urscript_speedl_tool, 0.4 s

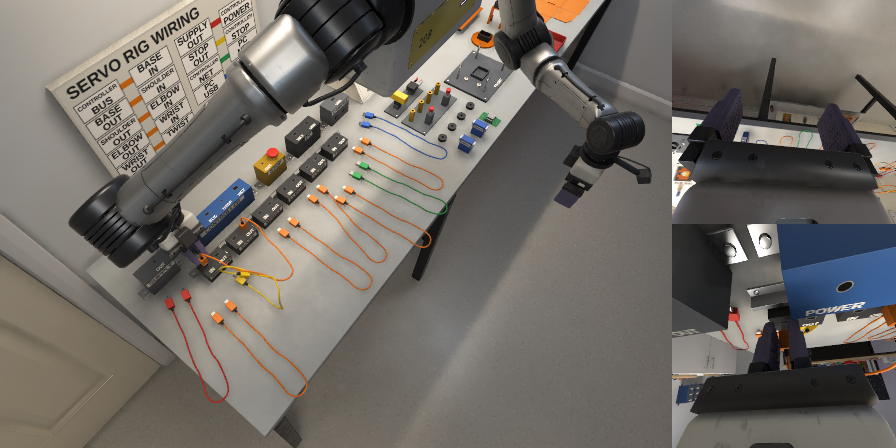R -326 915 464, 37 89 -29, 61 0 79, 15. L 541 816 591, 0 100 0, -61 0 -79, 94. Base. Camera 1760, 0 86 51, 100 0 0

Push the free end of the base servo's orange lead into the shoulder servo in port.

speedl(in_tool([0.011, 0.001, 0.022, 0.00, -0.02, 0.00]), a=5) # right
rq_move(255) # right
speedl(in_tool([0.000, 0.000, 0.000, 0.00, 0.00, 0.00]), a=5) # left
rq_move(0) # left
set_base([0.000, 0.000, 0.000])
